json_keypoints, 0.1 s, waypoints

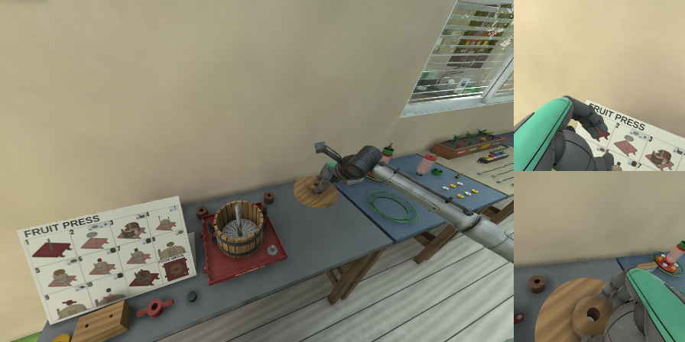R 549 -255 279, 15 30 -94, 90 -43 1, 31, tips 14 13 124, 16 74 125, 7 45 63, -10 42 56, -22 42 51. L 286 523 350, 58 -49 -65, -64 -77 1, 28, tips 15 -25 124, 24 -68 126, 6 -68 125, -10 -40 66, -22 -39 59. Base. Camera 93 -6 676, 81 -5 -58, -6 -100 0
{"right": {"points": [531.5, -291.2, 391.9, 526.2, -244.5, 278.6, 572.4, -266.5, 278.9], "thumb": [14.4, 13.5, 124.4], "index": [15.5, 74.2, 125.4], "middle": [6.7, 45.1, 62.6], "ring": [-10.1, 42.4, 56.1], "little": [-21.9, 41.6, 50.7]}, "left": {"points": [216.3, 581.4, 427.6, 270.9, 504.2, 349.9, 301.3, 540.9, 349.4], "thumb": [15.0, -25.4, 124.3], "index": [23.7, -68.2, 125.6], "middle": [6.2, -67.8, 125.1], "ring": [-10.0, -40.4, 66.3], "little": [-21.6, -39.0, 59.4]}, "base": [0.0, 0.0, 0.000]}

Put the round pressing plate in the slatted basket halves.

{"right": {"points": [528.3, -217.9, 424.0, 522.8, -174.4, 310.9, 556.8, -184.2, 311.0], "thumb": [17.5, 37.5, 119.4], "index": [17.3, 51.5, 119.9], "middle": [6.7, 45.2, 62.5], "ring": [-10.2, 42.6, 56.0], "little": [-21.5, 41.6, 50.6]}, "left": {"points": [216.1, 582.2, 427.9, 270.3, 504.6, 350.2, 301.5, 542.3, 349.7], "thumb": [14.4, -24.8, 124.5], "index": [23.7, -67.9, 124.6], "middle": [5.5, -67.7, 124.8], "ring": [-10.1, -41.3, 64.8], "little": [-20.8, -39.1, 57.8]}, "base": [0.1, -0.1, 0.000]}
